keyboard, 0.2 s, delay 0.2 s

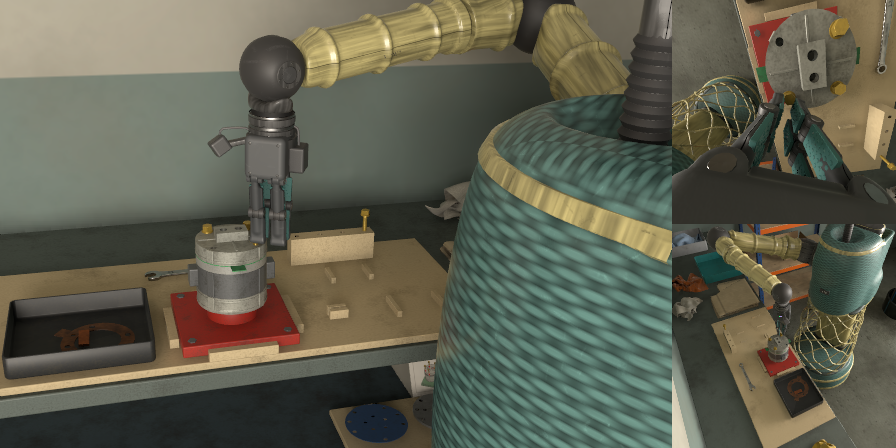R -78 459 1074, -1 100 1, 18 0 98, 12. Base. Camera 642, 1 38 92, 100 -3 0

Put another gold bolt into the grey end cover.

> a6 s6 e22 x12
